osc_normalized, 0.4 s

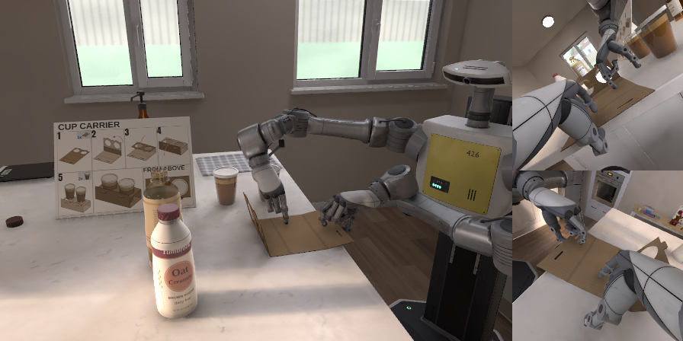R 632 -253 23, -28 0 -96, 37 92 -11, 53, tips 11 3 134, 16 98 136, 7 47 81, -11 43 71. L 567 -105 8, 44 -17 -88, -82 33 -47, 21, tips 15 -25 122, 17 -77 124, 7 -47 80, -11 -44 71. Base. Camera 1289 545 540, -54 -76 -35, -81 58 -1

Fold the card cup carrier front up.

[0.000, 0.000, 0.000, 0.000, 0.000, 0.000, -0.06, 0.000, 0.000, 0.000, 0.000, 0.000, 0.000, 0.000, 0.000, 0.000, 0.000, 0.000, 0.000, 0.077, -0.026, 0.125, 0.000, 0.000, 0.000, 0.60, 0.000, 0.000, 0.000, 0.000, 0.000, 0.000, 0.000, 0.000, 0.000, 0.000, 0.000, 0.000, 0.000, 0.000, 0.000]
